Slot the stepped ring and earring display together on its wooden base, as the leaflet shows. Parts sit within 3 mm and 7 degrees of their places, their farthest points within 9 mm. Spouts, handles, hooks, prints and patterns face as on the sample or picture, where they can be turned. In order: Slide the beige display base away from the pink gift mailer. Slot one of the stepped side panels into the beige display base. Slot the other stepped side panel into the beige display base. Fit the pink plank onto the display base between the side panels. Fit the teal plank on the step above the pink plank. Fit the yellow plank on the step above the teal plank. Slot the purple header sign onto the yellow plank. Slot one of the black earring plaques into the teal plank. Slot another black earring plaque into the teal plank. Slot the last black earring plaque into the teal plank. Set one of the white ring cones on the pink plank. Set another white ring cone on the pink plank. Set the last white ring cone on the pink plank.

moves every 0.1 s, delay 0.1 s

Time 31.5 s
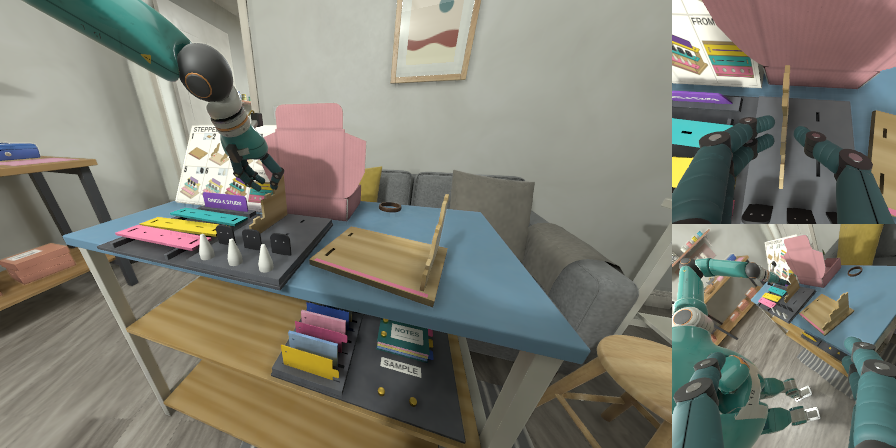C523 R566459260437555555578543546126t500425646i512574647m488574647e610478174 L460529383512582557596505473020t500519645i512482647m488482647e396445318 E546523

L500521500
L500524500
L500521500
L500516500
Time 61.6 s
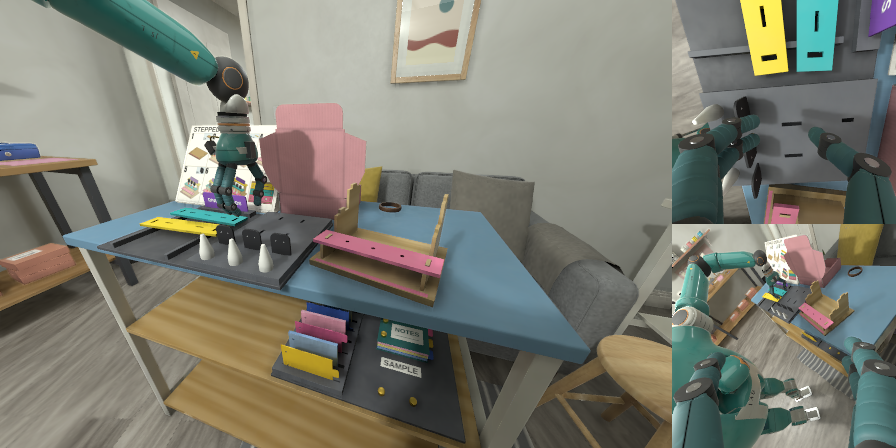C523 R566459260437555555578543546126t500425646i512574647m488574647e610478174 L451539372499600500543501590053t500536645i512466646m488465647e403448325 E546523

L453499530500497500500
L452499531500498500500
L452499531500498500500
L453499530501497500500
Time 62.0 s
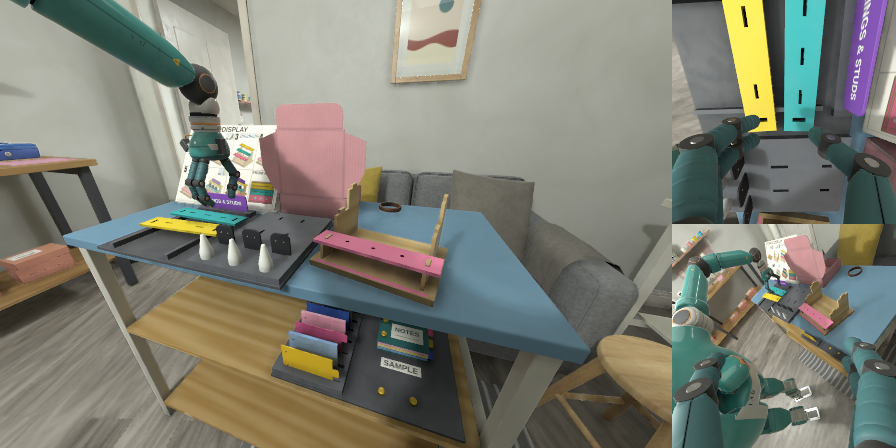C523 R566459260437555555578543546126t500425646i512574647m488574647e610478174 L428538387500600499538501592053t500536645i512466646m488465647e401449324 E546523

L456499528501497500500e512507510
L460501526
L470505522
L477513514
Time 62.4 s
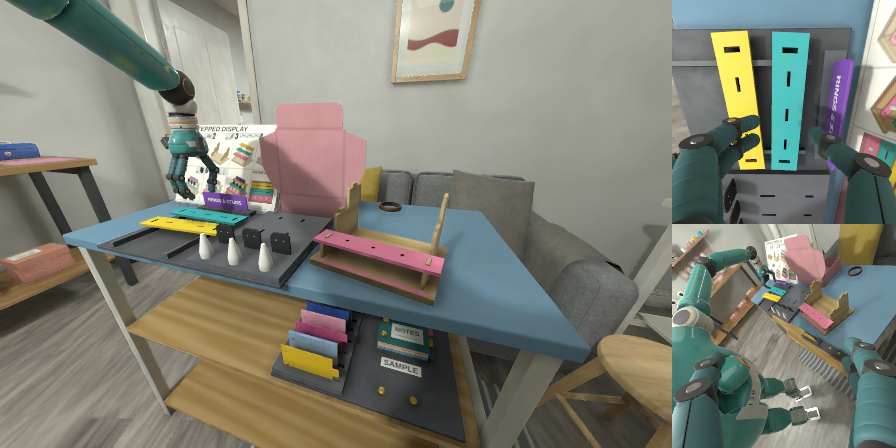C523 R566459260437555555578543546126t500425646i512574647m488574647e610478174 L410538399500600500536500593053t500536645i512466646m488465647e406452328 E546523

L487518508500499500500
L495518503
L499511501
hold
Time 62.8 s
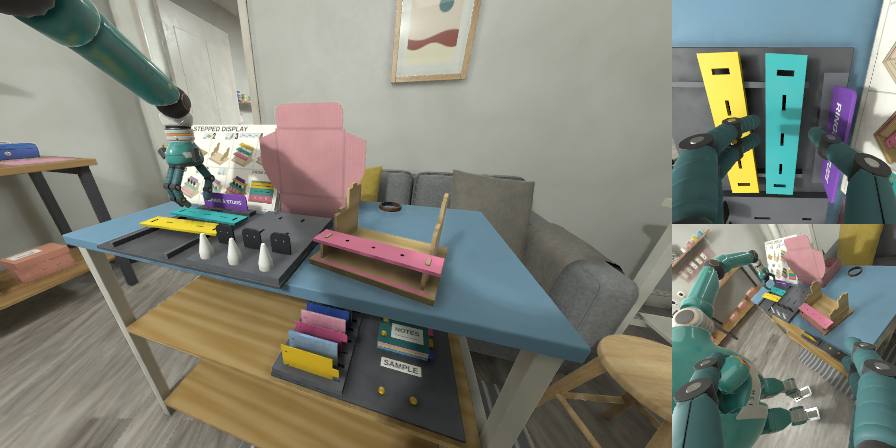C523 R566459260437555555578543546126t500425646i512574647m488574647e610478174 L405545402500600499535501594053t500536645i512466646m488465647e411459332 E546523

hold
hold
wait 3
L501505499
L501510498
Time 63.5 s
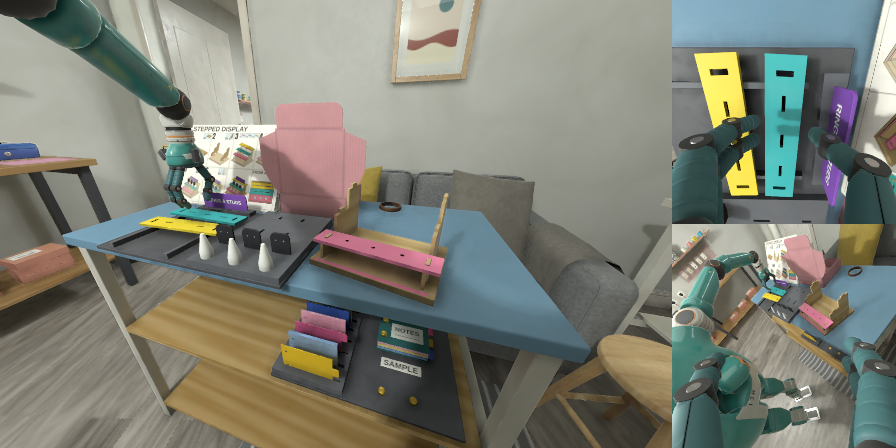C523 R566459260437555555578543546126t500425646i512574647m488574647e610478174 L405545402500600500535500594053t500536645i512466646m488465647e411460333 E546523

L501515498
L500517500
L500516500
L500512500
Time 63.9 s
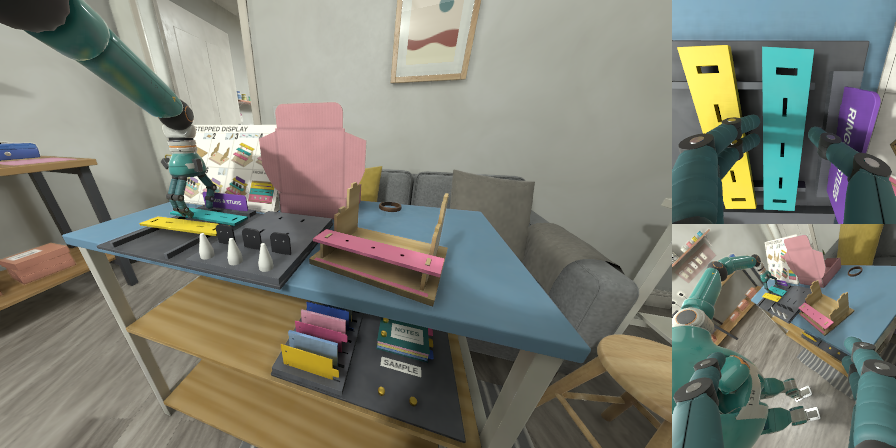C523 R566459260437555555578543546126t500425646i512574647m488574647e610478174 L405552401500600499535500594053t500536645i512466646m488465647e412463333 E546523

L500507500
hold
hold
hold
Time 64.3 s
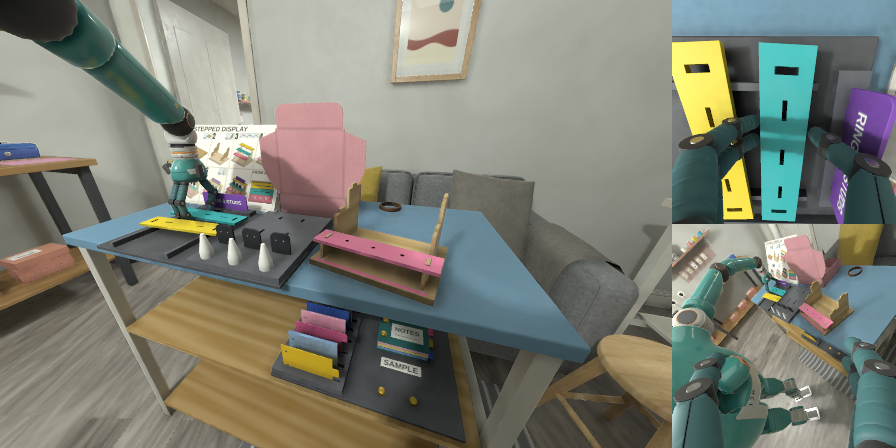C523 R566459260437555555578543546126t500425646i512574647m488574647e610478174 L405554401500600500535500594053t500536645i512466646m488465647e413465334 E546523

Lt500495500i500505500m500505500
hold
Lt500495500m500505500
Lt500501500i500499500m500501500
Lt500491498i500506499m500506499
Lt500482495i500513497m500513497
Lt500475492i500519495m500519495
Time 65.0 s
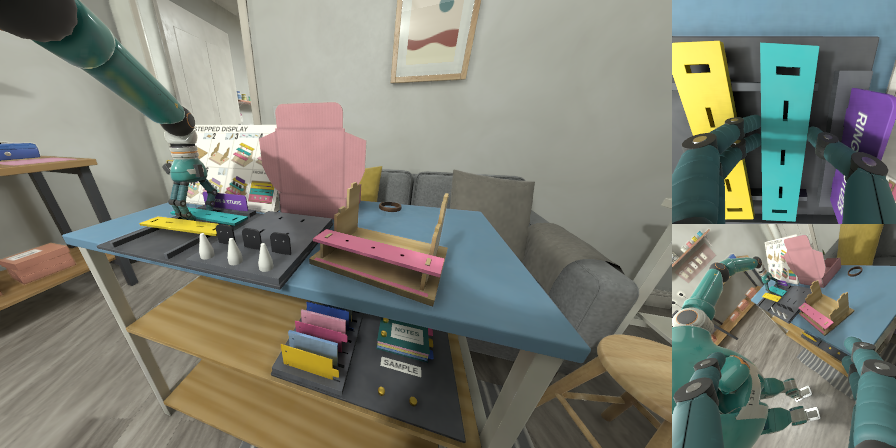C523 R566459260437555555578543546126t500425646i512574647m488574647e610478174 L405554401500600499535500594046t500532645i512469646m488469647e412465334 E546523

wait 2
Lt500479494i500518496
Lm500517496
Lt500480494i500517496
hold
Lt500490498i500508499m500509499
Lt500499500i500501500m500500501
Lt500501500i500499500m500499500
Lt500502500i500497500m500497500
Lt500503500i500497500m500497500
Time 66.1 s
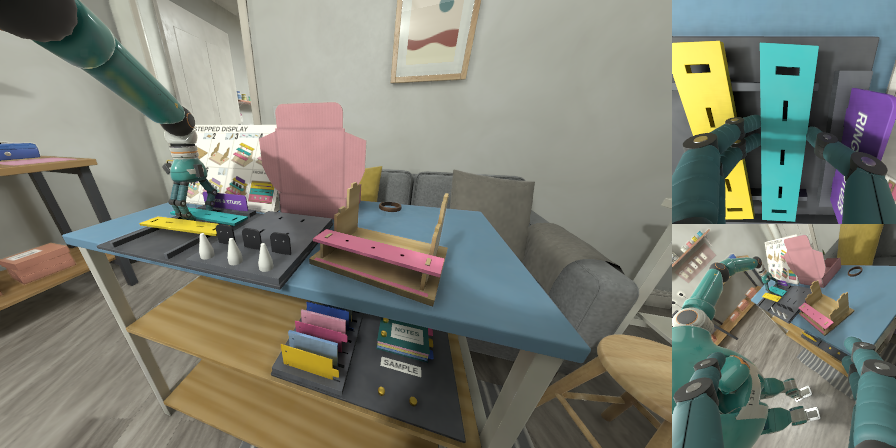C523 R566459260437555555578543546126t500425646i512574647m488574647e610478174 L405554401500600499535500594047t500533645i512468647m488468647e412465334 E546523

Li500497500m500497500
hold
Lt500502500
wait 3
L500501500
L500502500501501501500
L500502500
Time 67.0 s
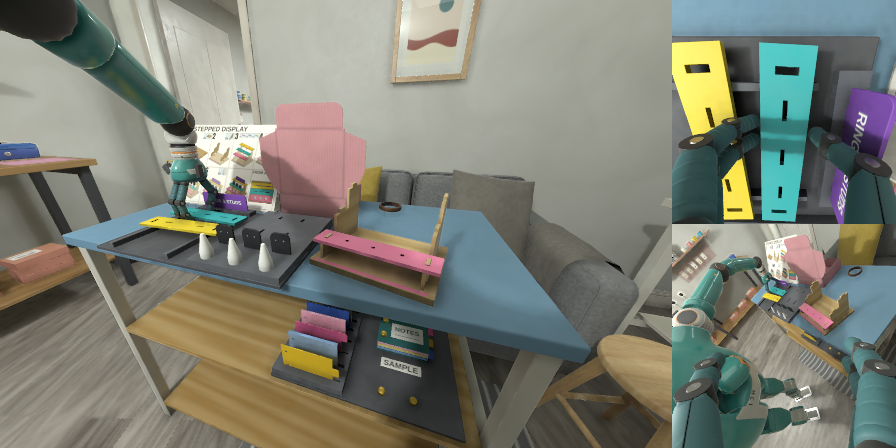C523 R566459260437555555578543546126t500425646i512574647m488574647e610478174 L405554401500600499535500594054t500536645i512465647m488465647e413465334 E546523

L500501500500500500500
hold
L500500500
Lt500496500i500504500m500505499
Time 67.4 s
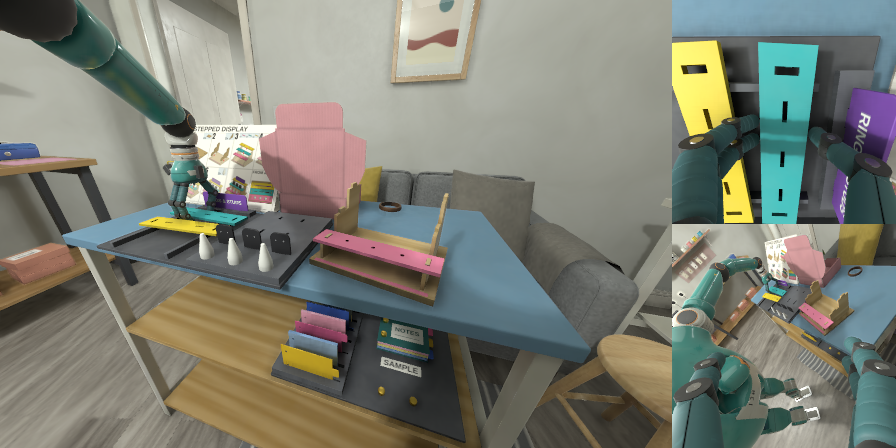C523 R566459260437555555578543546126t500425646i512574647m488574647e610478174 L405555401500600500535500594054t500536645i512465647m488465647e412465334 E546523

Lt500495500i500505500
Li500505500m500505500
L500500501t500495500i500505500m500505500
Li500503500m500503500
